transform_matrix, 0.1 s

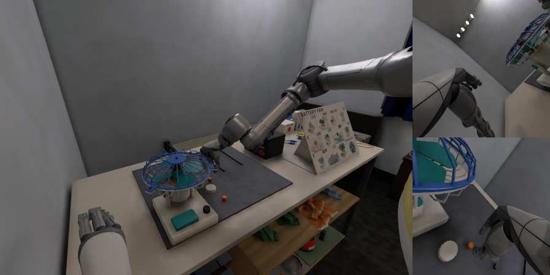R 644 -209 73, 0 0 -100, 100 8 0, 18, tips 15 27 134, 16 75 135, 7 47 80, -10 43 71. L 544 256 156, 81 -3 -59, -56 29 -78, 104, tips 9 10 133, 25 -112 135, 7 -113 135, -11 -113 131. Base. Camera 210 315 507, 60 -69 -39, -76 -65 -1
right matrix: -0.081 0.997 -0.003 0.644 0.997 0.081 -0.002 -0.209 -0.002 -0.003 -1.000 0.073; gripper: 0.018; thumb: 0.015 0.027 0.134; index: 0.016 0.075 0.135; middle: 0.007 0.047 0.080; ring: -0.010 0.043 0.071
left matrix: -0.188 -0.560 0.807 0.544 -0.958 0.286 -0.026 0.256 -0.216 -0.778 -0.590 0.156; gripper: 0.104; thumb: 0.009 0.010 0.133; index: 0.025 -0.112 0.135; middle: 0.007 -0.113 0.135; ring: -0.011 -0.113 0.131
base: 0.000 0.000 0.000

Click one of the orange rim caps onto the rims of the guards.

right matrix: -0.078 0.997 0.002 0.644 0.997 0.078 0.000 -0.209 0.000 0.002 -1.000 0.066; gripper: 0.010; thumb: 0.015 0.031 0.133; index: 0.017 0.070 0.135; middle: 0.006 0.047 0.079; ring: -0.010 0.043 0.070
left matrix: -0.188 -0.559 0.808 0.544 -0.958 0.285 -0.026 0.255 -0.216 -0.779 -0.589 0.157
